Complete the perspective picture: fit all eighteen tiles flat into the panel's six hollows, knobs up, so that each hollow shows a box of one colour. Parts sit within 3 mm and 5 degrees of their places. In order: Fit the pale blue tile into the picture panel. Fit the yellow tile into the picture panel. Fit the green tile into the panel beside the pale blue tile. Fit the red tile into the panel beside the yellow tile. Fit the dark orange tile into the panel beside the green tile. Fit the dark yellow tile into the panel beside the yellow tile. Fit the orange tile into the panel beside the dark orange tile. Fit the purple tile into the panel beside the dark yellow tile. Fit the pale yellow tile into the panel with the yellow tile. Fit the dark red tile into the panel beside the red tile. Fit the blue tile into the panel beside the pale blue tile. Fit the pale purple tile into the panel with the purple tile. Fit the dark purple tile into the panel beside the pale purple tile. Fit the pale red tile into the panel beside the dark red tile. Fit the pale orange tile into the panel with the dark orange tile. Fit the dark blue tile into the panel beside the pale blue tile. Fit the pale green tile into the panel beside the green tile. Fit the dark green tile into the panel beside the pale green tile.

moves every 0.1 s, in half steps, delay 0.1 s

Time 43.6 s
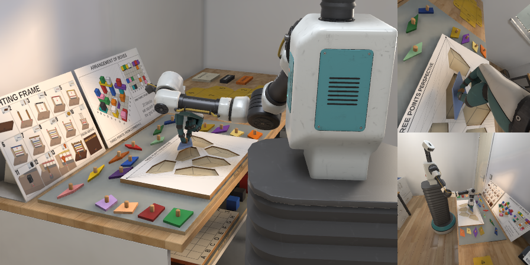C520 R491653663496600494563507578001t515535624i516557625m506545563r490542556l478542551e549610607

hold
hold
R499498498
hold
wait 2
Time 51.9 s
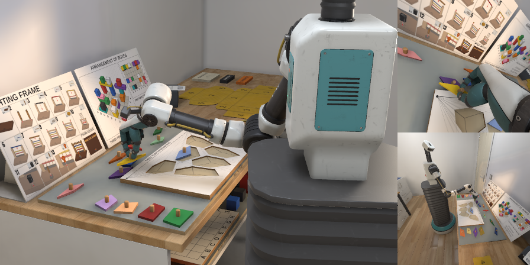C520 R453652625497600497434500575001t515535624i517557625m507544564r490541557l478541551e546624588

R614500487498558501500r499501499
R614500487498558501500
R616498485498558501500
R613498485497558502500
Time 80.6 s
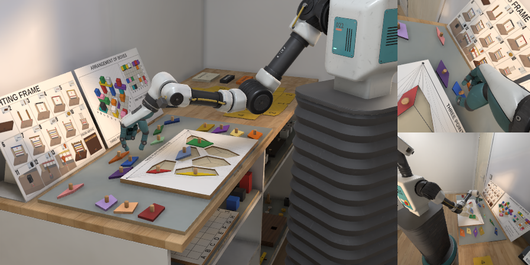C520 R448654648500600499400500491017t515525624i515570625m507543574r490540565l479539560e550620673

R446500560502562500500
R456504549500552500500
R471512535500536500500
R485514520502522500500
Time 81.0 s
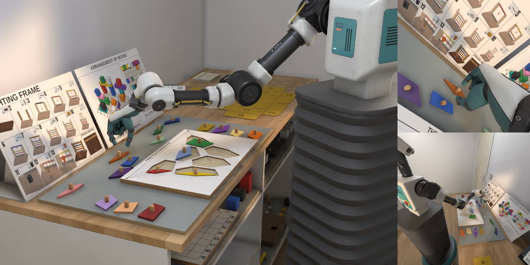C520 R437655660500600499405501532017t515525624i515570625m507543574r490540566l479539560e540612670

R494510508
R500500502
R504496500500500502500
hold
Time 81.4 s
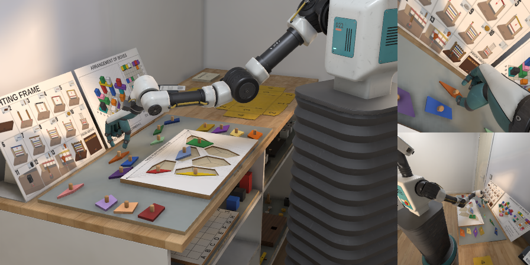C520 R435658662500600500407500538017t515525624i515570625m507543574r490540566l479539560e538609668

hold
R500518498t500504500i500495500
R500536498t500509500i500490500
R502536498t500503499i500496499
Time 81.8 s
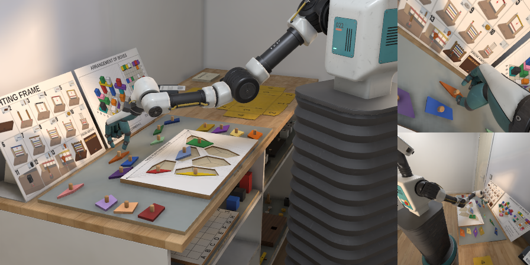C520 R435660662500600500407500538013t515527624i515567625m507543574r490540566l479539560e538609668

R502518498500502500500t500502500i500496500
R504506498t500502500i500497500
R504500498500500500500t500502501
R504496500t500503501
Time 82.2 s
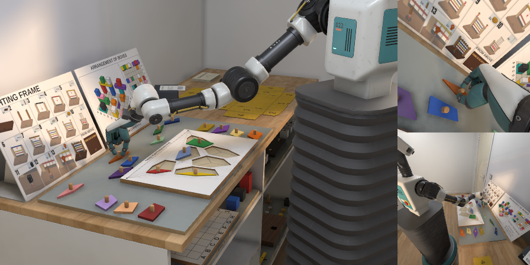C520 R435665661500600500408500539006t515531624i515561625m507543574r490540566l479539560e537608667

Rt500502499i500496499
Rt500507498i501492498m500500497r500500498l500501498
Rt500502500i500499500m499500500r500500501l500501500
Rt501506499i501497499m500500499r500500499l500500499
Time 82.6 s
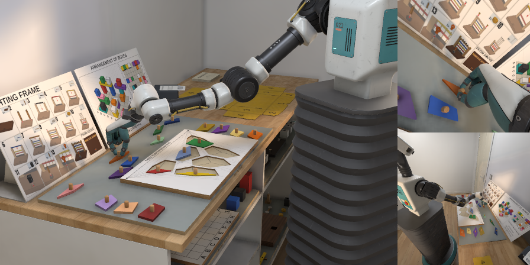C520 R435665661500600500408500538001t515534624i516557625m507543573r490540565l479539559e537608667

R504492500t501509498i501494498m500500497r500500497l501500497
R504474500r500500497l501500497
R502454500i501493498m500500497r500500497
R502438500m500500497r500500497l500500498
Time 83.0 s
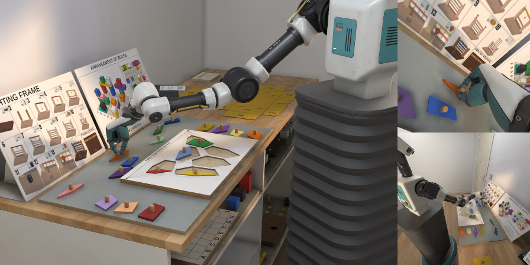C520 R435662661500600500408500538000t515535624i516558625m507543570r490540563l479540556e537608667

R502434500i501492498m500500497l500500498
R504454500m500500497r500500497l500501498
hold
Rm500500497r500501497l500501498
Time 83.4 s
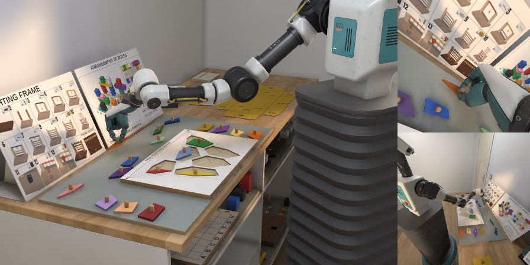C520 R435652662500600500408500538000t515535624i516557625m507544567r490540559l479540554e537608669

hold
B499500499
Rm500501498r500501499l500501499 B494502490
B485506473
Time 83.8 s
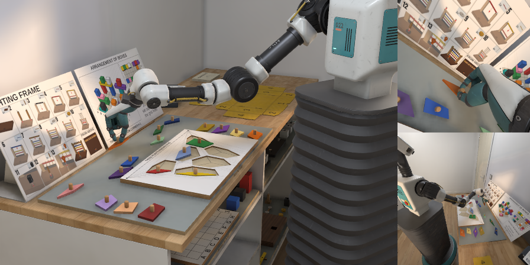C520 R435652662500600500408500538000t515535624i516557625m507544564r490541557l478541552e537608669

B475510455
Rr499501499l500500499 B468512443
R512490501 B466513438
B468513441
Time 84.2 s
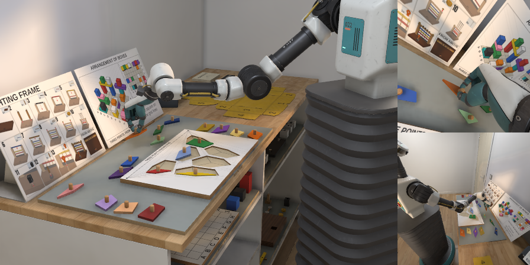C520 R451652689500600500414500550001t515535624i516557625m507545563r490542556l478542551e551609681

B473511451
B482507468
B493503486
hold
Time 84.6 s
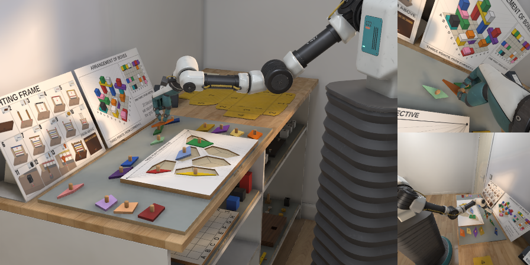C520 R470651712500600500421500561001t515535624i516557625m507545563r490542556l478542551e568608692

hold
hold
hold
hold
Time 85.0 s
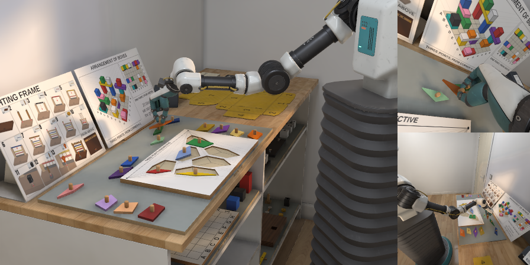C520 R467653712501600500421501561001t515535624i516557625m507545563r490542556l478542551e568608692

hold
hold
hold
hold
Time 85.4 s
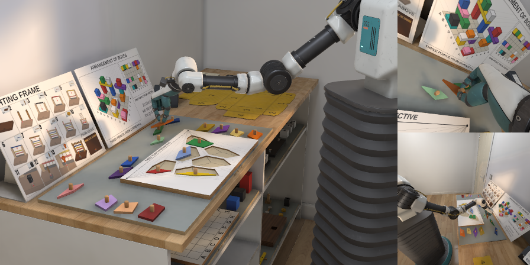C520 R469652711500600500421500561001t515535624i516557625m507545563r490542556l478542551e569608692

R505496496500498500500
R521494485500486500500
R539494471502472499500
R561496454502454499500
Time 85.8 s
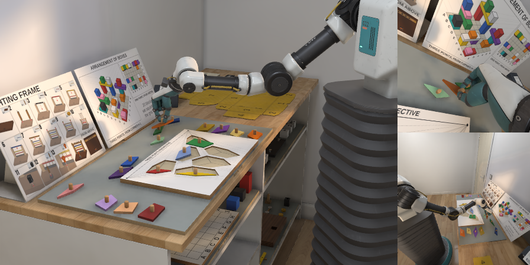C520 R470652710500600500417500556001t515535624i516557625m507545563r490542556l478542551e570610692

R576496441501442498500
R587496434503436497500
R587496430504432499500
R589498427504430499500
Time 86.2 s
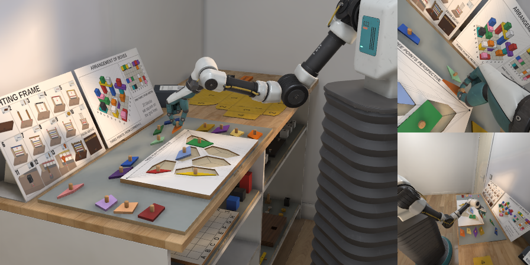C520 R486652698501600503402500519001t515535624i516557625m507545563r490542556l478542551e585622697

R589498429503430497500
R587498430501432498500
R587498430502432499500
R589498429502430499500
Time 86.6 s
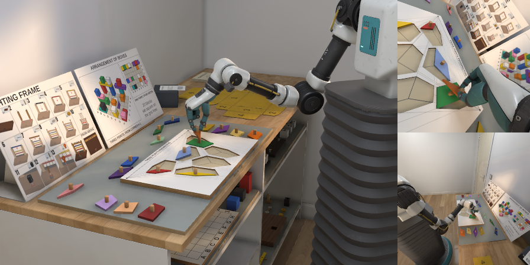C520 R504652684499600506405501470001t515535624i516557625m507545563r490542556l478542551e599629699

R588498432502432499500
R579498436502438499500
R564500447502448499500
R543504464502464499500
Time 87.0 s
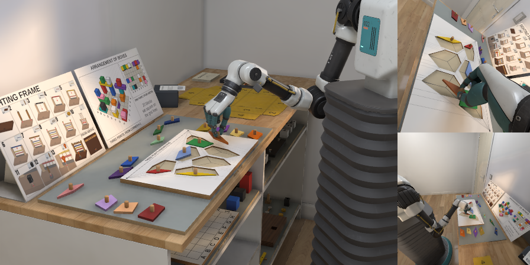C520 R520652671495600507427501431001t515535624i516557625m507545563r490542556l478542551e610632698

R527508477500478500500
R513506488
hold
hold
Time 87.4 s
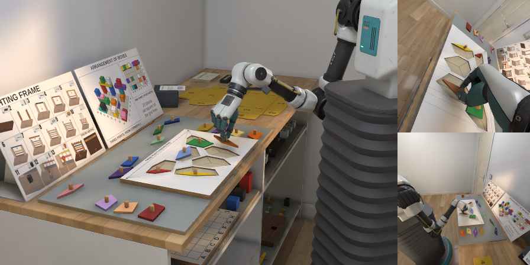C520 R525653667494600507437501422001t515535624i516557625m507545563r490542556l478542551e613633696

hold
hold
hold
R499498498500498500500
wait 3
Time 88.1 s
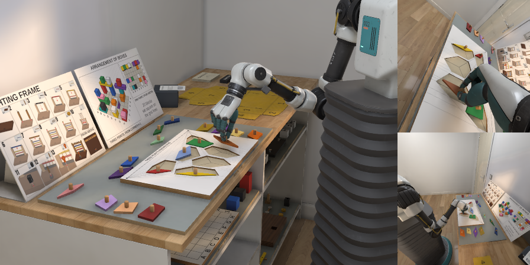C520 R525653667494600507438501422001t515535624i516557625m507545563r490542556l478542551e613633696

R502516499
R502532499
R502534499
R502524499
R504512499
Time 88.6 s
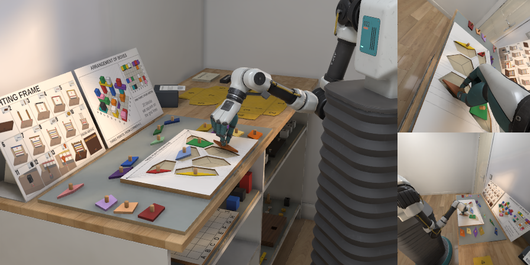C520 R525658668494600506438501422001t515535624i516557625m507545563r490542556l478542551e615634696

R504504499498502501500
R502500499496502499500
R501502502493500496500
R499504502489500493500
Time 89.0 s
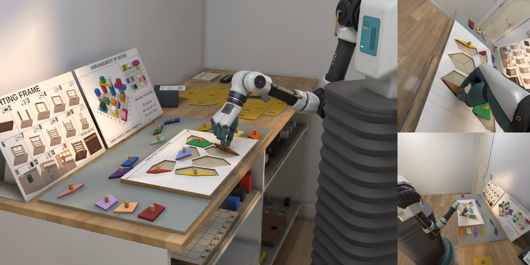C520 R525661668494600505437500422001t515535624i516557625m507545563r490542556l478542551e616634697

R497504503488500493500
R499504502
R502502501495500497500
hold
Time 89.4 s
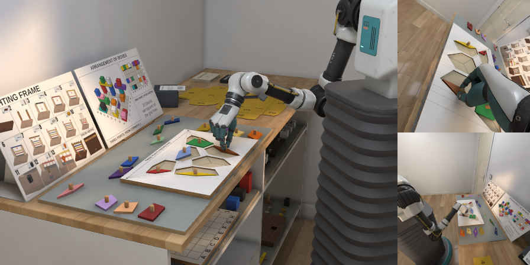C520 R525662668498600498437498422001t515535624i516557625m507545563r490542556l478542551e615633703

R502500499
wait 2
R502498499t501504499i501496499
Rt500499500i500499500
Rt500498500i500502500
R501494498t500496500i499504500
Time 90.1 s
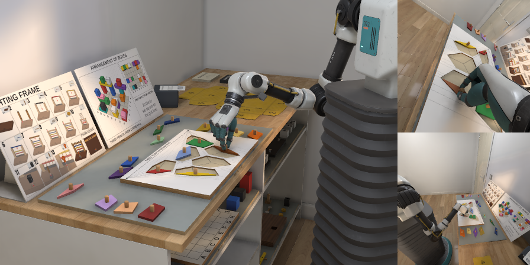C520 R525662669499600497437497422002t515535624i516558626m507545563r490542556l478542551e615632705

R501478498t500490500i499511500m500500502r500499502l500499501
R500462500i499510500m500497504r500498506l501497503
R496460514500508500500t500494500m500499507r500500505l500499504
R491466532502518499500i500502500m500500504r500500503l501499503
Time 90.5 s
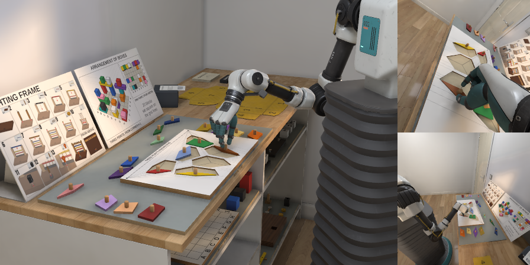C520 R525659669499600497437497422014t515526624i515568626m507544565r490541558l478540552e614632705

R486478557502530499500m499501505r500500502l501500505
R481490577502540499500m499500505r500500502
R480498592502548499500r500500502l500500504
R477498597502552499500r500500502l500500502
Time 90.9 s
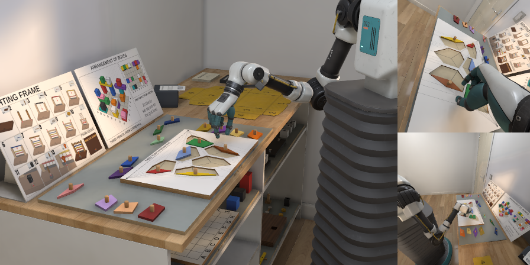C520 R522654680499600498423498436017t515524624i515570626m506543572r490541562l479539558e614629716

R476498601502554499500r500500502
R478498599500554500500
R476498601502554499500r500499501
R476496599502554499500r500499501
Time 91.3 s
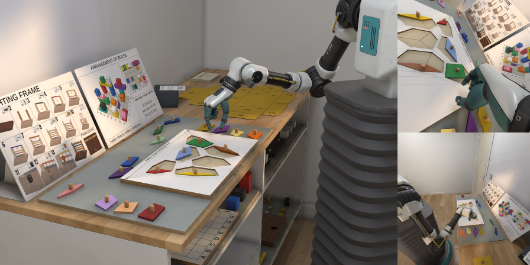C520 R518654701500600499405499468017t515524624i515570626m506543574r490541565l478539560e616621732

R476496599502554499500
R478498599502552499500
R479502588502548499500
R482508572502540499500
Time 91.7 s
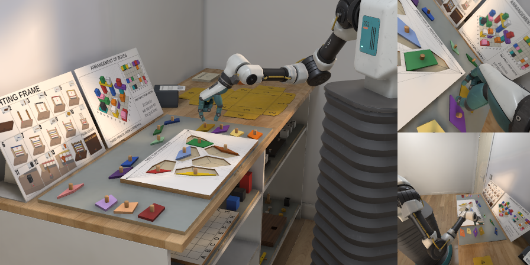C520 R513654722500600500400500506017t515524624i515570626m506543574r490540566l478539560e615613742

R488512550500528500500
R494514529500516500500
R497510511
R500504500502502499500
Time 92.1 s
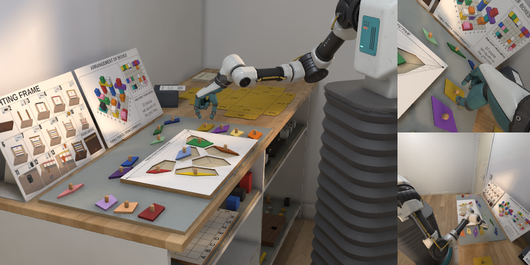C520 R510657734500600499404501527017t515524624i515570626m506543574r490540566l478539560e613612743

hold
R501496498
R499500498t500505500i500494500
R499516498
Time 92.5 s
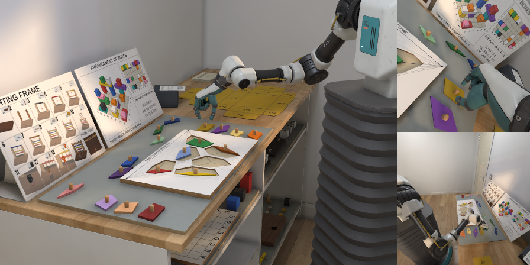C520 R510658734501600500404501528017t515524624i515570626m506543574r490540566l478539560e613613742

R499534496501500502500t500505500i500493500
R501534496t500504500i500494500
R499520496t500504500i500493500
R499506498t500504500
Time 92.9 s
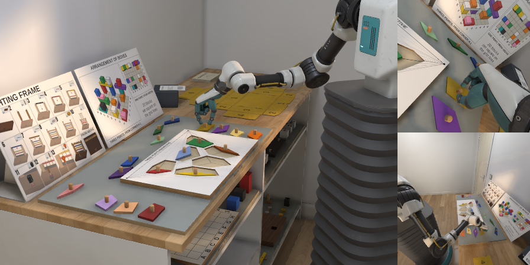C520 R509663734500600500404500528008t515530624i515562626m506543574r490540566l478539560e613616738

Rt500504500
Rt500501500i500497499
Rt500505498i501492497m500500499r500500499l501500499
Rt501507498i502490497m500500497r500500497l501500497
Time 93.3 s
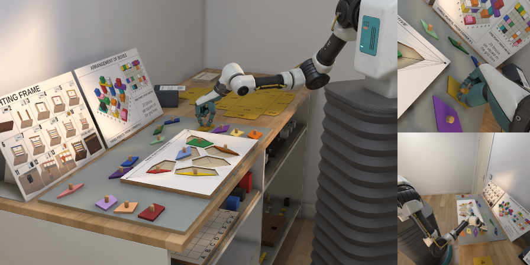C520 R509665734500600500404500528002t515533625i516558626m506543574r490540566l478539560e613616738

R501494498
R501480498t501508498m500500497r500500497l501500497
R501464496m500500497r500500497
R501452489500496500500t501507498i501493498m501500497l500500498
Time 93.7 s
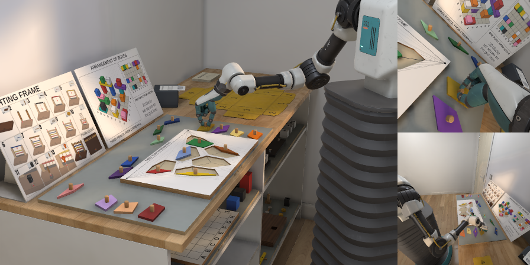C520 R509664734500600500404500528001t515533624i517555626m506543571r490540563l479539557e613616738

R501450475499490498500t501506498i501494498m501500497r500500497l500500498
R497454449501478498500i500495498m500500497l500501498
R497464421501466498500t501504499i500496498r500501498
R496478397501456498500t501506498i500495498m500501499r500502499l500501499
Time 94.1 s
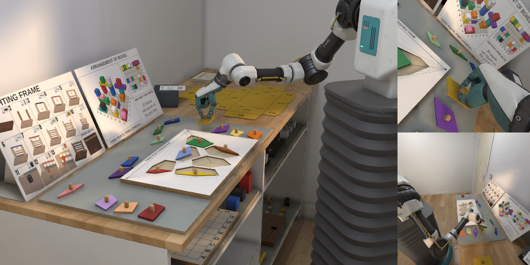C520 R509654729501600500402500521001t515533624i517556626m507543567r490540559l479540554e612613741

R495492387501452498500t501508498i501493498m500501499l500501499
R495498378501448498500i501492498m500501498r500501499l500501499
R497498380503448497500r500501498l500501499
R497496380503448497500t501508498m500500498l500501499
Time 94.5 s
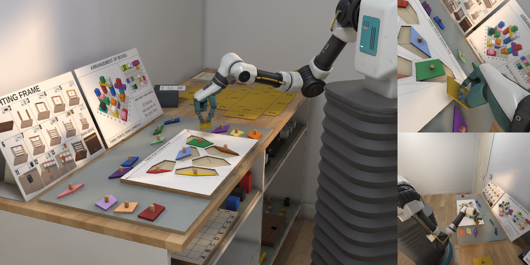C520 R508652707502600502401502488002t515534624i516556626m506545565r490542558l478541553e607622726

R497496378503448497500t501507498
R497498380502448499500t501506499i501494498
R497498380502448499500t501505499i501495498m500500501r499500501l501499501
R498498382504448499500t501504499i501496499m500500502r500500502
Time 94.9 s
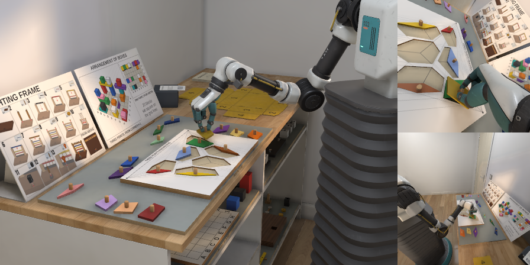C520 R507652682502600505412504453002t515533624i516556626m507545563r490542557l478542552e601629704

R498496382504448499500t500503499i500497499m500499503r500499503l501499502
R499496379504448499500m500499503l500499502
R497496380502448501500t500502499i500497499m500499503r500499502l500499502
R498496382502448501500t500504499r500500502l500499502
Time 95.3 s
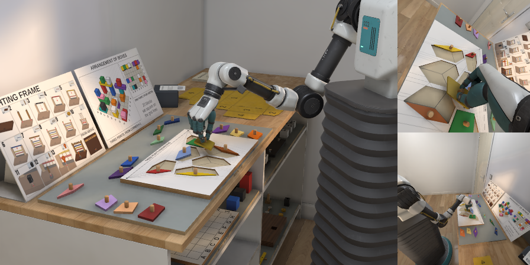C520 R507652658501600508435507424002t515533624i516556626m507544566r490541559l479541554e594627681

R499496385502450501500t501506498i501495498m500500501r500500501
R500496398502456501500t501509498i501492498m500501499r500501499l500501499
R502498416502464501500i501492497m500500497r500500497l501501498
R502502443502474501500m500500497l501501498
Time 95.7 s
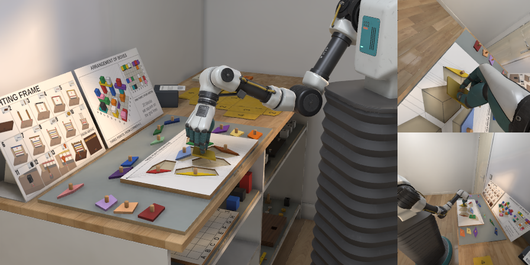C520 R506652635497599510466508406001t515533624i516556626m507544568r490541561l478540555e588620664

R502506466500484500500t501507498m500500497r500501497l500501498
R502504487t501506498i501494498
Rt501508498i501493498m500501499
Ri501492498
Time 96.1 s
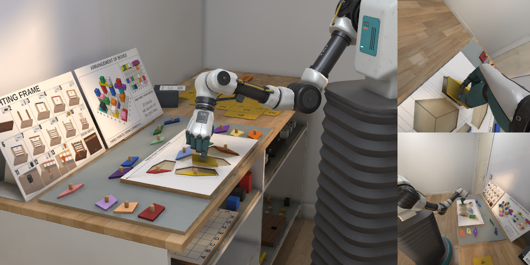C520 R506654626496599510478509403001t515533624i516556625m507544564r490542557l478542552e586617659

R502496499501500502500m500501499l500500499
hold
Rt500505499i501494498
Rt501504499i501495498m500499502r499500501l501499501
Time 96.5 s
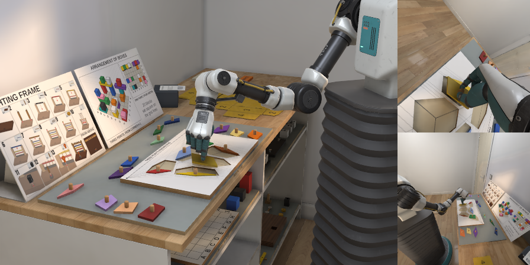C520 R505653626495599510478509403002t515534624i516556626m507545563r490542557l478542551e586617659

Rt500503499i500497499m500499503r500499502l501499502
Rt500503499m500499504r500499503l501499503
Rt500502499i500498499m500499504r500499504l500499503
Rm500500504l500499503
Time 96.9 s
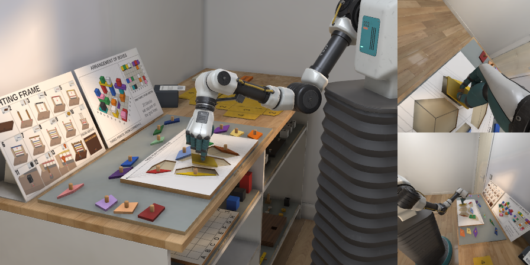C520 R505653626495599510478509403002t515533624i516556626m507544566r490542559l479540553e586617659

R504498499t500503499r500500502
Rt501507498i501493498
Rt501509498i501491498m500500497r500500498l501501498
Ri501491497
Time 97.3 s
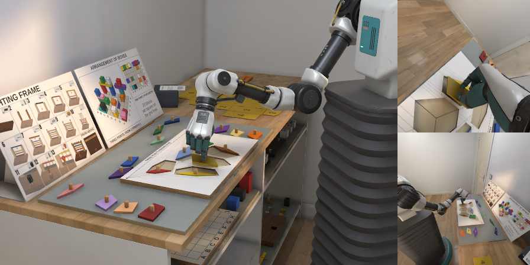C520 R506654626495599510478509403002t515533624i516556626m507544570r490541562l478539556e586617659

R503500497m500500497r500500497l501501498
R503508495498502501500t501507498i501493497m500500497r500501497l500501498
R503522497t501505499i501495499
R504528499t501506499m500500499r500501499
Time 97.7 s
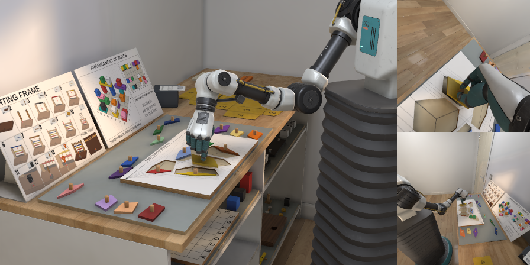C520 R506654626495599510478509403002t515533624i516555625m507544566r490542559l479541553e587617659

R504526499t501508498i501493498
R503514497t501506499i501494498
R506506492t500504499i500495498m500500501r500500501l500500501
R506500492498500499500t500503499i500497499m500500502r500499502l500499502
